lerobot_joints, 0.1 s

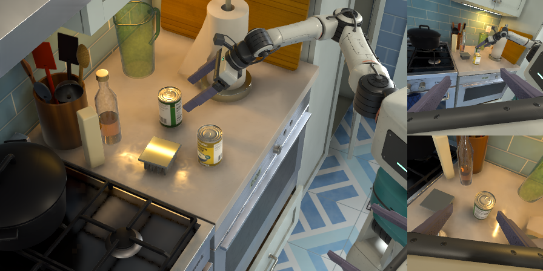R joints 93 121 -82 123 -114 65 -136, 352 -632 142, 57 -41 -71, -60 -80 -3, 113. L joints 36 35 -6 128 -73 78 0, 360 52 258, 6 -96 -28, -93 -16 33, 128. Torso joints 369. Camera 1087 623 1399, -38 -61 -70, -85 53 0
{"right_j1.pos": 93.5, "right_j2.pos": 120.7, "right_j3.pos": -82.2, "right_j4.pos": 122.6, "right_j5.pos": -114.1, "right_j6.pos": 64.9, "right_j7.pos": -136.0, "right_grip.pos": 88, "left_j1.pos": 36.4, "left_j2.pos": 35.4, "left_j3.pos": -6.3, "left_j4.pos": 127.7, "left_j5.pos": -73.5, "left_j6.pos": 78.5, "left_j7.pos": 0.0, "left_grip.pos": 100, "t1.pos": 369.3}

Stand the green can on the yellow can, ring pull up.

{"right_j1.pos": 91.9, "right_j2.pos": 119.0, "right_j3.pos": -80.3, "right_j4.pos": 120.4, "right_j5.pos": -114.5, "right_j6.pos": 69.6, "right_j7.pos": -133.8, "right_grip.pos": 88, "left_j1.pos": 36.5, "left_j2.pos": 35.4, "left_j3.pos": -6.3, "left_j4.pos": 127.7, "left_j5.pos": -73.4, "left_j6.pos": 78.5, "left_j7.pos": 0.1, "left_grip.pos": 100, "t1.pos": 369.2}
